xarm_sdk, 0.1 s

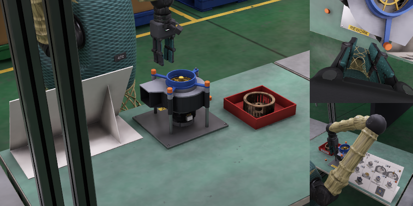R 492 -10 212, 0 -1 -100, -11 -99 1, 31. Base. Camera 1816 -1129 987, -68 55 -49, 65 76 -4
arm.set_servo_cartesian([492.3, -10.0, 211.9, 179.6, 0.0, -6.3])
arm.set_gripper_position(239)
base.move(0.0, 0.0, 0.0)

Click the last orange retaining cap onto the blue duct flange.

arm.set_servo_cartesian([492.6, 33.8, 184.4, 179.9, 0.1, -6.2])
base.move(0.0, 0.1, 0.0)
